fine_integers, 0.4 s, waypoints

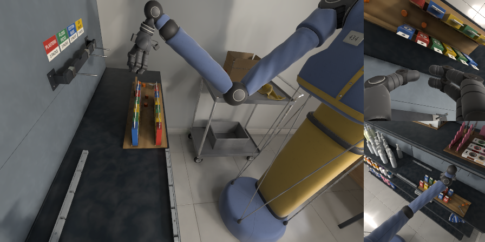R 957 -346 231, 36 12 -92, -27 96 2, 18, tips 0 -21 159, 15 19 161, -15 19 160. Base. Camera 974 444 583, -29 -73 -63, -96 25 14
95672,-34641,23138,-3684,27310,989,1801,0,-2132,15890,1517,1911,16050,-1517,1929,15995,0,0,0

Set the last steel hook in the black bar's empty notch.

88858,-45953,17312,-7743,27252,562,1804,0,-2125,15892,1517,1920,16042,-1517,1883,15984,3,-10,-2
